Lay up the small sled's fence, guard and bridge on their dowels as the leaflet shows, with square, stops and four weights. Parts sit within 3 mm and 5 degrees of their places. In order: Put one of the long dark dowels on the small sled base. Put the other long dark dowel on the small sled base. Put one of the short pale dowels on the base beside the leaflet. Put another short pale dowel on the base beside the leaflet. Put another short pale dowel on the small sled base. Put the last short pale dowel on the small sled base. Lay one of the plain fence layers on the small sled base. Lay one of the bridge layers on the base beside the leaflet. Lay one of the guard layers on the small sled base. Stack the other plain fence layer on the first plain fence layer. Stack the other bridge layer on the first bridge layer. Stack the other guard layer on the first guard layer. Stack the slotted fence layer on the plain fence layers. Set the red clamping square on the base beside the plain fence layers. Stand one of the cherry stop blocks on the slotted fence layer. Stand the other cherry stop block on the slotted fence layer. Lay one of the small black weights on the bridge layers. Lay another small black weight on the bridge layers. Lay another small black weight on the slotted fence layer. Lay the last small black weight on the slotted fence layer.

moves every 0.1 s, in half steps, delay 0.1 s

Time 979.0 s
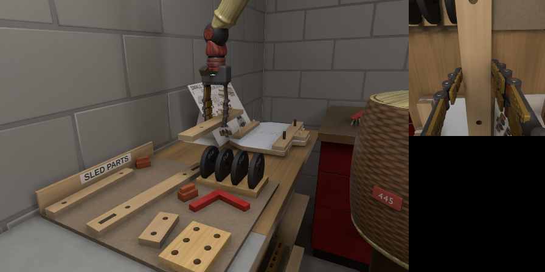C517 R516550480499600499412500547049e573406434

R598494564
R600496562
R598496562
R600498562
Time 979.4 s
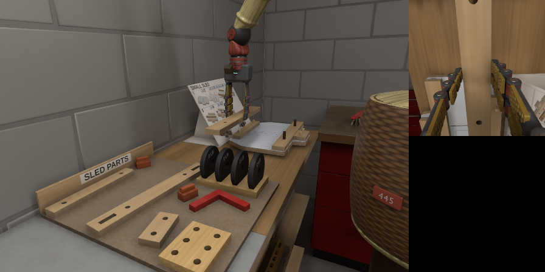C517 R535550493499600499412499547049e584404440

R598496564
R598496564
R598496564502502498500
R600496562
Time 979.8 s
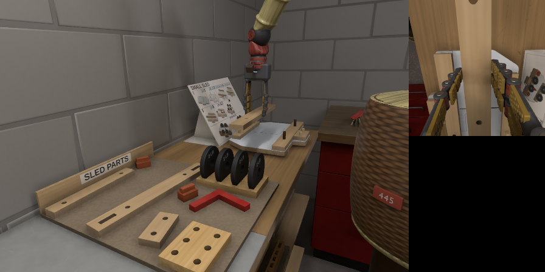C517 R555550507499600498412500548049e594404447

R598494564
R598496564
R598498564
R600500562
